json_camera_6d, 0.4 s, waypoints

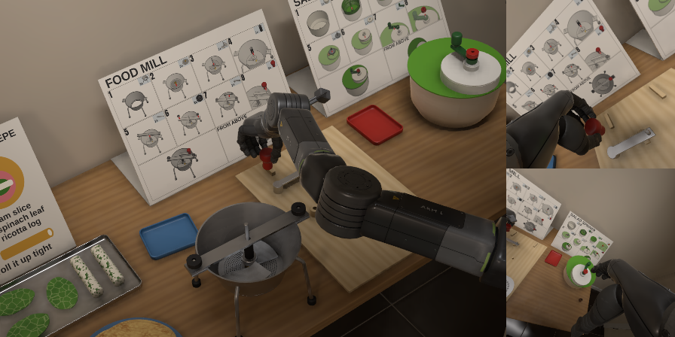R 512 -283 1548, 6 71 70, -41 -62 67, 96, tips 15 -12 123, 21 106 124, 4 106 125, -13 107 122, -28 104 102. L 31 -36 1842, 6 71 70, 58 55 -61, 26, tips 15 -24 124, 21 -65 126, 4 -65 126, -12 -60 121, -27 -62 110. Base. Camera 1350, -6 -71 -70
{"right": {"position": [0.512, -0.283, 1.548], "rotation": [-0.909, 0.328, -0.255, -0.411, -0.617, 0.671], "gripper": 0.096, "thumb": [0.015, -0.012, 0.123], "index": [0.021, 0.106, 0.124], "middle": [0.004, 0.106, 0.125], "ring": [-0.013, 0.107, 0.122], "little": [-0.028, 0.104, 0.102]}, "left": {"position": [0.031, -0.036, 1.842], "rotation": [0.815, -0.438, 0.381, 0.577, 0.545, -0.608], "gripper": 0.026, "thumb": [0.015, -0.024, 0.124], "index": [0.021, -0.065, 0.126], "middle": [0.004, -0.065, 0.126], "ring": [-0.012, -0.060, 0.121], "little": [-0.027, -0.062, 0.110]}, "base": [0.000, 0.000, 0.000]}

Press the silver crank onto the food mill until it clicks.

{"right": {"position": [0.513, -0.283, 1.548], "rotation": [-0.910, 0.327, -0.255, -0.410, -0.617, 0.671], "gripper": 0.096, "thumb": [0.015, -0.012, 0.123], "index": [0.021, 0.106, 0.124], "middle": [0.004, 0.106, 0.125], "ring": [-0.013, 0.107, 0.122], "little": [-0.028, 0.104, 0.102]}, "left": {"position": [0.033, -0.038, 1.842], "rotation": [0.815, -0.437, 0.381, 0.577, 0.544, -0.609], "gripper": 0.012, "thumb": [0.016, -0.036, 0.121], "index": [0.021, -0.058, 0.124], "middle": [0.005, -0.061, 0.124], "ring": [-0.012, -0.060, 0.121], "little": [-0.027, -0.062, 0.110]}, "base": [0.000, 0.000, 0.000]}
